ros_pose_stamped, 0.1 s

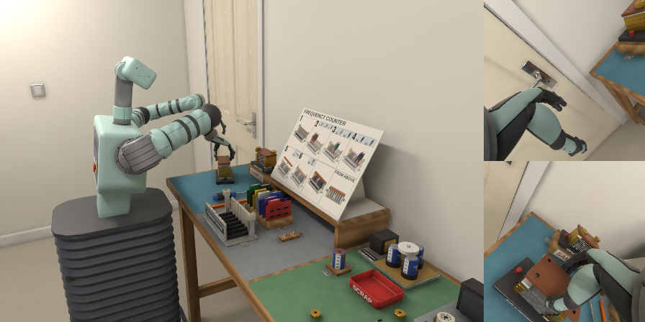R 496 146 100, 0 0 -100, 95 -32 0, 51, tips 12 7 104, 18 70 105, 3 71 105. L 562 416 147, 0 0 -100, -100 0 0, 66, tips 13 0 104, 18 -78 105, 3 -79 106. Base. Camera -73 -1383 658, 37 87 -33, 91 -40 -2
right_pose: {position: {x: 0.4961, y: 0.1463, z: 0.0998}, orientation: {x: 0.813, y: 0.583, z: -0.001, w: 0.001}}
right_gripper: {position: 0.0514}
right_thumb: {thumb_x: 0.0121, thumb_y: 0.0065, thumb_z: 0.1045}
right_index: {index_x: 0.0177, index_y: 0.0702, index_z: 0.1054}
right_middle: {middle_x: 0.0033, middle_y: 0.0707, middle_z: 0.1051}
left_pose: {position: {x: 0.5623, y: 0.4159, z: 0.1467}, orientation: {x: 0.708, y: -0.706, z: 0.002, w: 0.000}}
left_gripper: {position: 0.0658}
left_thumb: {thumb_x: 0.0126, thumb_y: -0.0002, thumb_z: 0.1043}
left_index: {index_x: 0.0179, index_y: -0.0785, index_z: 0.1054}
left_middle: {middle_x: 0.0033, middle_y: -0.0786, middle_z: 0.1055}
base: {forward: 0.0000, left: 0.0000, turn_left: 0.000}

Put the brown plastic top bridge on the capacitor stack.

right_pose: {position: {x: 0.4953, y: 0.1464, z: 0.0952}, orientation: {x: 0.813, y: 0.583, z: -0.001, w: 0.001}}
right_gripper: {position: 0.0367}
right_thumb: {thumb_x: 0.0137, thumb_y: 0.0194, thumb_z: 0.1036}
right_index: {index_x: 0.0171, index_y: 0.0616, index_z: 0.1044}
right_middle: {middle_x: 0.0036, middle_y: 0.0656, middle_z: 0.1044}
left_pose: {position: {x: 0.5621, y: 0.4160, z: 0.1467}, orientation: {x: 0.708, y: -0.706, z: 0.001, w: 0.000}}
left_thumb: {thumb_x: 0.0126, thumb_y: -0.0004, thumb_z: 0.1043}
left_index: {index_x: 0.0178, index_y: -0.0779, index_z: 0.1053}
left_middle: {middle_x: 0.0034, middle_y: -0.0783, middle_z: 0.1055}
base: {forward: 0.0001, left: -0.0002, turn_left: 0.000}
